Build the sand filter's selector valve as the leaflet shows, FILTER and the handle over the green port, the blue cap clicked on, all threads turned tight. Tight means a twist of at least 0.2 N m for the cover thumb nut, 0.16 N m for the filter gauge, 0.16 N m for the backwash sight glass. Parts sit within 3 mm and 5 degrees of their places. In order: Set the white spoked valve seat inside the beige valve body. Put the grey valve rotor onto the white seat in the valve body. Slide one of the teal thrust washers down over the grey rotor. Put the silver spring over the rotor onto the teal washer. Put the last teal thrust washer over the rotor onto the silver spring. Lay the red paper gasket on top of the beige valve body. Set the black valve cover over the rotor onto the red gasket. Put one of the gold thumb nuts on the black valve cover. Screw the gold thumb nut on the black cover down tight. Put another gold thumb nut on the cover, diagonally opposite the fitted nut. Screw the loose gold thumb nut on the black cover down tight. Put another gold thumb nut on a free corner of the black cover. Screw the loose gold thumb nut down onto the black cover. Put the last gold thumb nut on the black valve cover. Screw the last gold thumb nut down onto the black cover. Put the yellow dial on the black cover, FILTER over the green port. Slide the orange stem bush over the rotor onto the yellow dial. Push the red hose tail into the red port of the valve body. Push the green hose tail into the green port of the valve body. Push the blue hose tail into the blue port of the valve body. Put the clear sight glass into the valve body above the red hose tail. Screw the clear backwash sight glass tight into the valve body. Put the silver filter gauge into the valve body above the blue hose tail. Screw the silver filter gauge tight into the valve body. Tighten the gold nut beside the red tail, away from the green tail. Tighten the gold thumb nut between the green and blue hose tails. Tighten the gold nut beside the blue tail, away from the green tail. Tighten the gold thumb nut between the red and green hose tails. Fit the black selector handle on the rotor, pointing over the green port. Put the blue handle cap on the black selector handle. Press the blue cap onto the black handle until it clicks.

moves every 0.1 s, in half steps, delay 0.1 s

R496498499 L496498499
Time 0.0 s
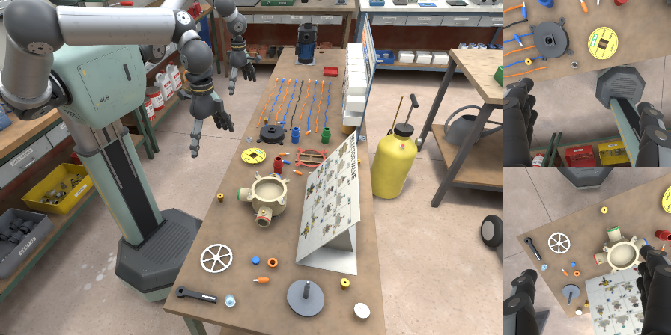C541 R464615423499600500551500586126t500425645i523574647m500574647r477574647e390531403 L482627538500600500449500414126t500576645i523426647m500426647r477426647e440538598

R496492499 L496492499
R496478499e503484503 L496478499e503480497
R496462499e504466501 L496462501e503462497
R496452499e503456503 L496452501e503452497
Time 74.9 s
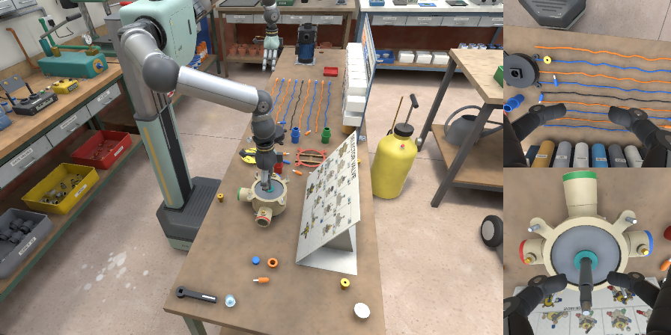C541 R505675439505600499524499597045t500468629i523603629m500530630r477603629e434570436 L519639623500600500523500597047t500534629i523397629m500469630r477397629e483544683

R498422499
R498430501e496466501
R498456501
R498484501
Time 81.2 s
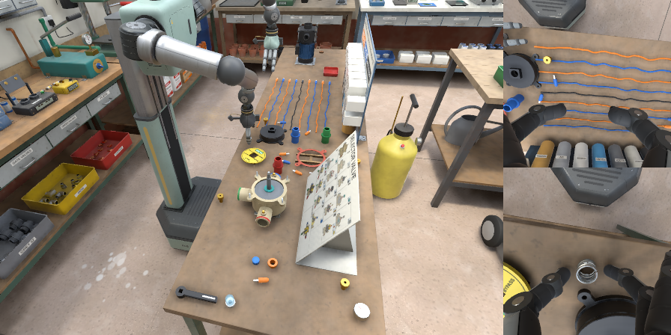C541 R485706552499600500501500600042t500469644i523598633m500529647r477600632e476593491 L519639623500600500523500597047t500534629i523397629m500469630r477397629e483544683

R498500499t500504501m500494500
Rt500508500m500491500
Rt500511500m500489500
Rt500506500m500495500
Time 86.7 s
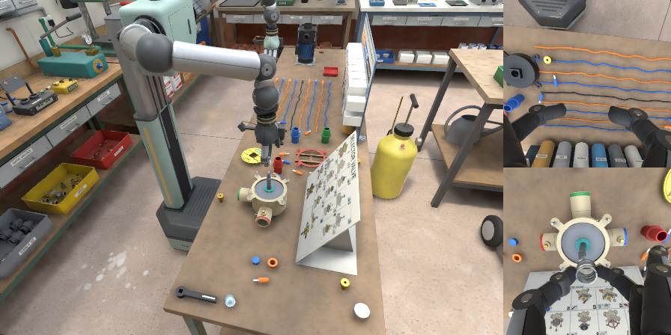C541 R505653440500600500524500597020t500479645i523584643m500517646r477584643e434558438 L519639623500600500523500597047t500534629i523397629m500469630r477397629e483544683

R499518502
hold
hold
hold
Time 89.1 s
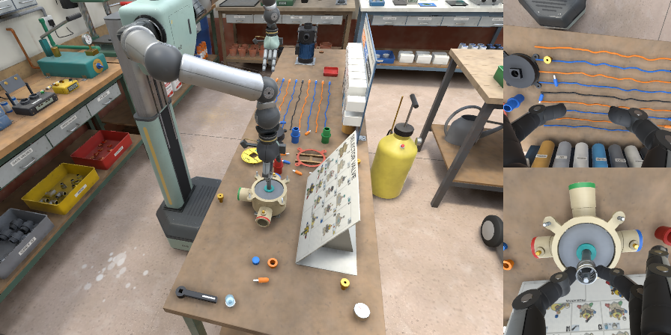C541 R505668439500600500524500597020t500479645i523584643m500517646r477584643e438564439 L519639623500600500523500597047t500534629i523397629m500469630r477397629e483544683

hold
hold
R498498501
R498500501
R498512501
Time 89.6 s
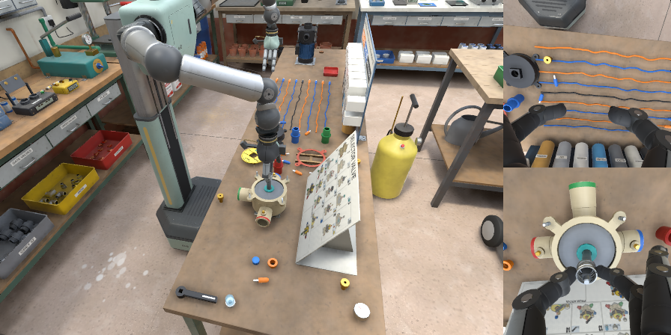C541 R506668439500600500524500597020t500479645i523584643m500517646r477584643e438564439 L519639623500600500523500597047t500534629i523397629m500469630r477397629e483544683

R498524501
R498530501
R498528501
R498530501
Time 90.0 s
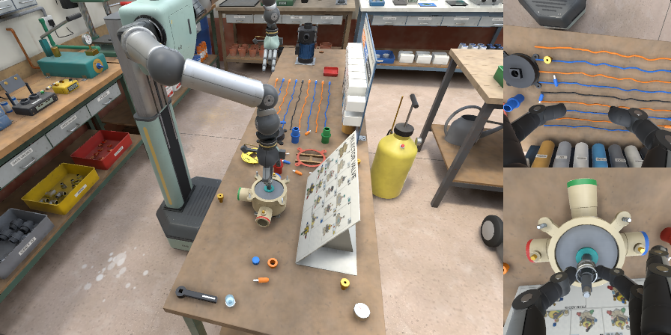C541 R505674439500600500524500597020t500479645i523584643m500517646r477584643e439567439 L519639623500600500523500597047t500534629i523397629m500469630r477397629e483544683

R499528502
R498522501
R498512501t500510497i500504498m500485495r500504498
R498506501t500503499i500501499m500495499r500501499
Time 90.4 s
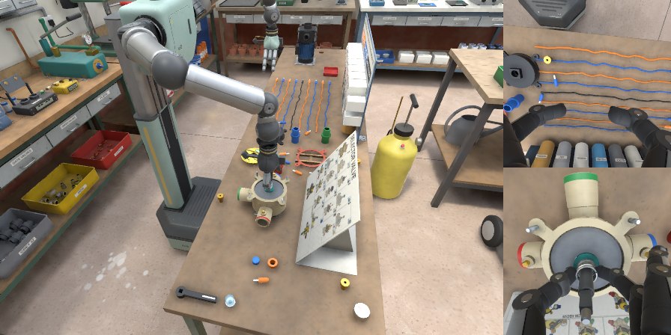C541 R505679439500600500524500597020t500479645i523584643m500517646r477584643e440570440 L519639623500600500523500597047t500534629i523397629m500469630r477397629e483544683

Rt500499500i500499500m500501500r500499500
Ri500499501r500499501
Rt500499500r500497502
Rt500499500m500500499
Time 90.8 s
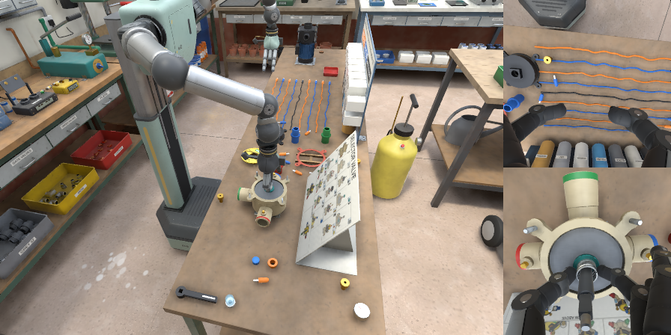C541 R505680439500600500524500597024t500478645i523584643m500520647r477584643e440571440 L519639623500600500523500597047t500534629i523397629m500469630r477397629e483544683

Rt500497500i500502499m500504500r500503499
Rt500493500i500508495m500507500r500510494
Ri500509494r500512492
Rt500497500i500512491m500504500r500514490
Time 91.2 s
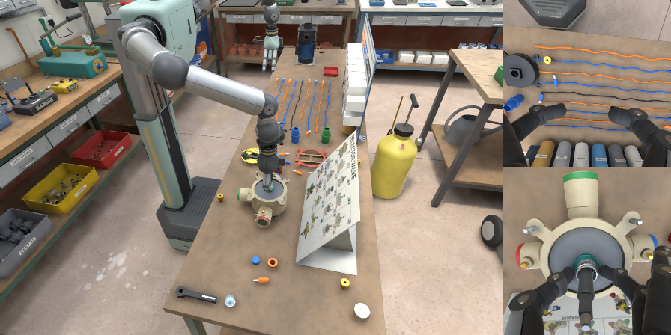C541 R505680439500600500524500597032t500474645i523589640m500524647r477587641e440571440 L519639623500600500523500597047t500534629i523397629m500469630r477397629e483544683

Rm500501500r500510492
Ri500505496r500505496
Ri500504497r500504497
Ri500504497
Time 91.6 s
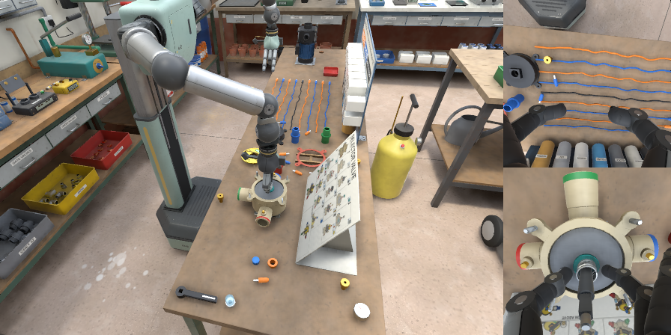C541 R505680439500600500524500597036t500472645i523596635m500526647r477595635e440571440 L519639623500600500523500597047t500534629i523397629m500469630r477397629e483544683

hold
Ri500504496r500505496
hold
Ri500504496
Ri500502498
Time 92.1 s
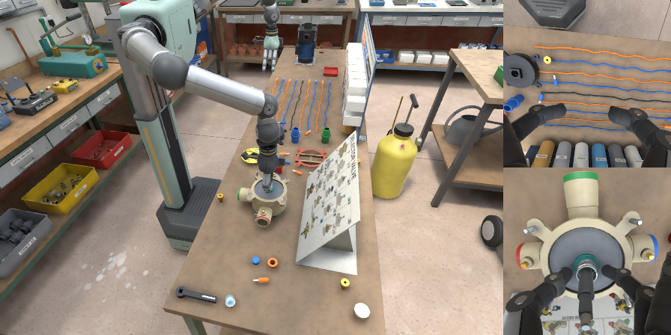C541 R505680439500600500524500597036t500472645i523598633m500526647r477601631e440571440 L519639623500600500523500597047t500534629i523397629m500469630r477397629e483544683

R498492501r500502498
R498466501
R498436501i500502498
R498408501e488452497
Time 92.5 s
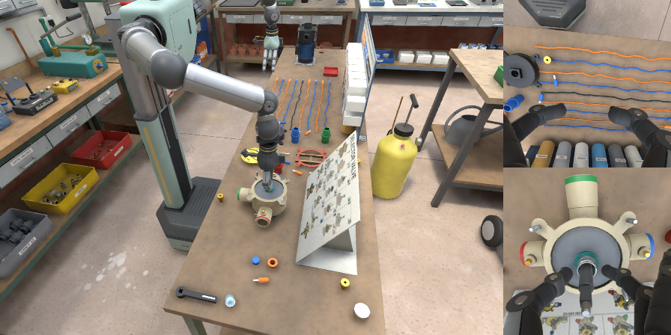C541 R505676439500600500524500597036t500472645i523596634m500526647r477601631e439569439 L519639623500600500523500597047t500534629i523397629m500469630r477397629e483544683

R496392501i500503497
R493390504
R490392514i500505496
R478404538
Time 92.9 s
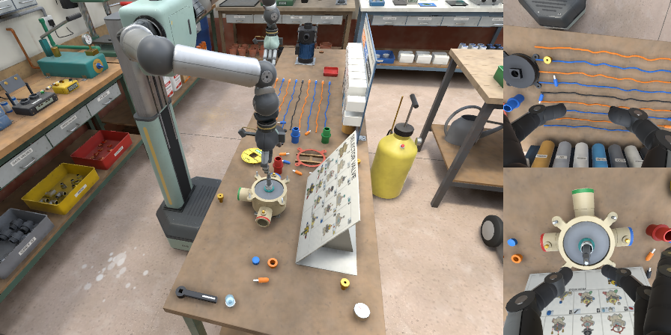C541 R505653439500600500524500597036t500472645i523595636m500526647r477601631e435559438 L519639623500600500523500597047t500534629i523397629m500469630r477397629e483544683

R464422561e475452500
R453452579499498502500i500504496e474462497
R446478589i500504496e480472499
R443494593e485478500
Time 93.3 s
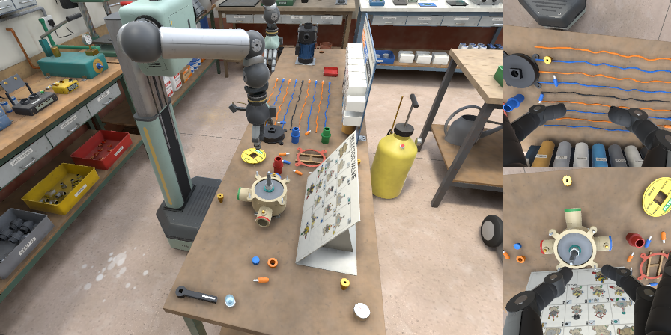C541 R497639453500600500523500597036t500472645i523599632m500526647r477601631e428550437 L519639623500600500523500597047t500534629i523397629m500469630r477397629e483544683

R446498587e490486499
R456500575e496494499
R464500561e502498501
R471500546502498501500e505498503
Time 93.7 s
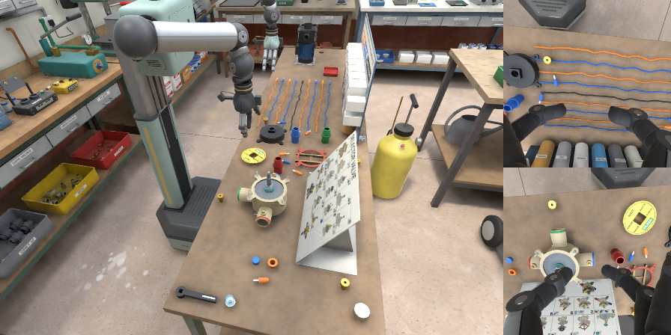C541 R487639470500600499523501597036t500472645i523599633m500526647r477601631e425547436 L519639623500600500523500597047t500534629i523397629m500469630r477397629e483544683

R479500534
R487500517
hold
hold
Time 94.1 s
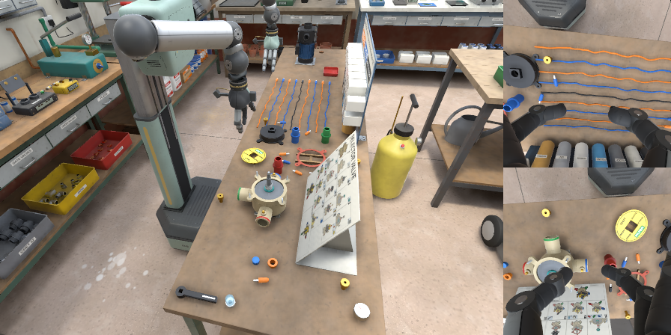C541 R484639476500600500522500597036t500472645i523599633m500526647r477601631e425547436 L519639623500600500523500597047t500534629i523397629m500469630r477397629e483544683

hold
hold
R498498501
B500500495
B501499487
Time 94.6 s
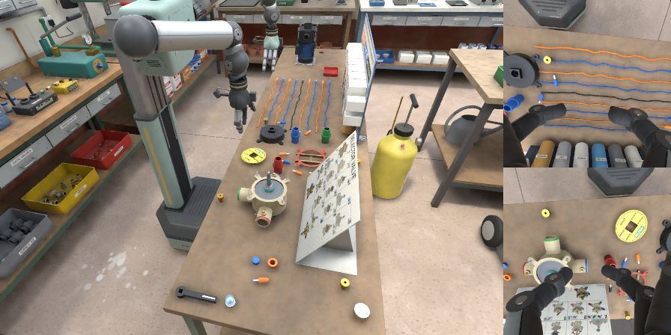C541 R483639476500600500522500597036t500472645i523599633m500526647r477601631e425547436 L519639623500600500523500597047t500534629i523397629m500469630r477397629e483544683

B503499478
B504498469
B504498461
B504497453
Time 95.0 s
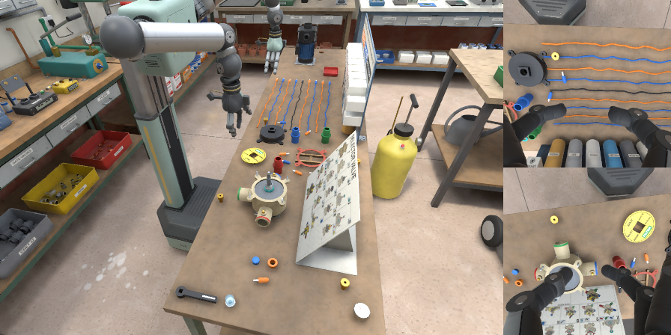C541 R477639469500600500530500595036t500472645i523599633m500526647r477601631e417547434 L523639612500600500531500595047t500534629i523397629m500469630r477397629e490544677

B505497445
B506496439
B507496434
B508496428
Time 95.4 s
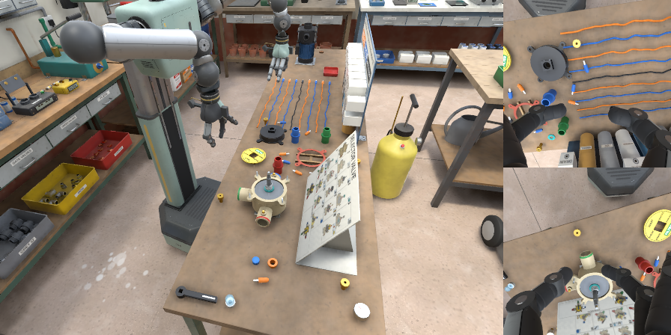C541 R459639453500600500546500589036t500472645i523599633m500526647r477601631e396547430 L529639587500600500546500589047t500534629i523397629m500469630r477397629e507544658

B508496424
B508495420
B508495420
B508495418
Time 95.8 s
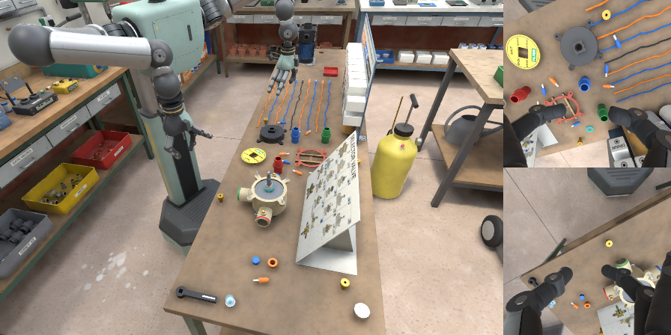C541 R432639438500600500565500576036t500472645i523599633m500526647r477601631e366547429 L531640552500600500566500575047t500534629i523397629m500469630r477397629e525544626

B508495418
B508495418
B508495422
B508495425
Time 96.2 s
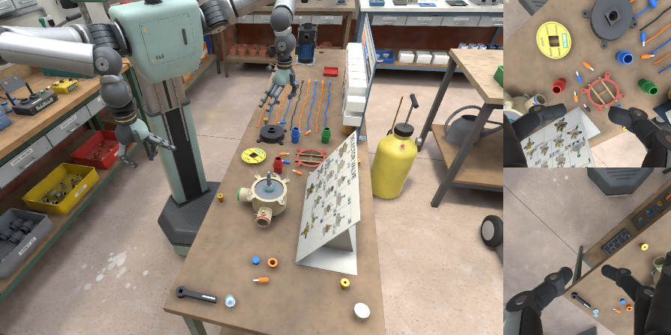C541 R400639429500600500581500558036t500472645i523599633m500526647r477601631e333547437 L524639515500600500582500557047t500534629i523397629m500469630r477397629e536544589

B507496429
B506496435
B506496438
B506497446
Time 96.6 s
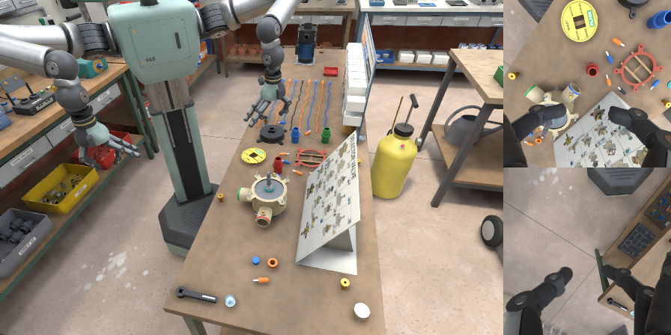C541 R372639428500600500592500540036t500472645i523599633m500526647r477601631e307547450 L511639486500600500592500539047t500534629i523397629m500469630r477397629e538544554

B505498455
B504498463
B503498471
B502499479
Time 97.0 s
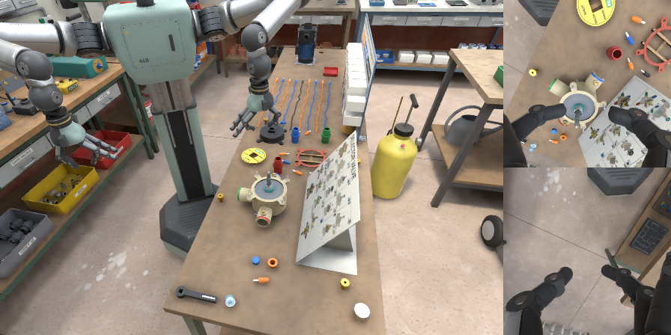C541 R354639430500600500596500527036t500472645i523599633m500526647r477601631e292547461 L500639470500600500596500526047t500534629i523397629m500469630r477397629e536544532

B501499489
hold
hold
hold
